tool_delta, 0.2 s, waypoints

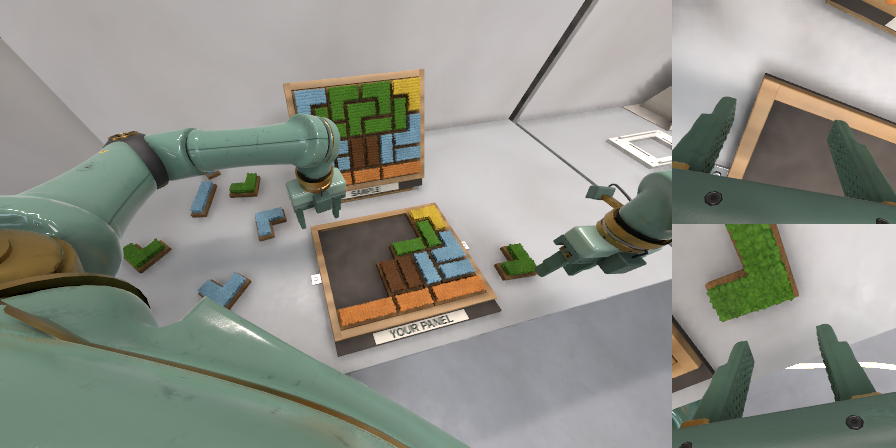R 442 415 186, 0 100 -1, 100 0 4, 50. L -40 424 322, 0 100 3, 92 -1 38, 72. Base. Head 26 54. Camera 485, 0 81 58, 100 0 0

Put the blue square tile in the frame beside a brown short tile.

R549495515499502491500 L536450501495498495500 B500500500
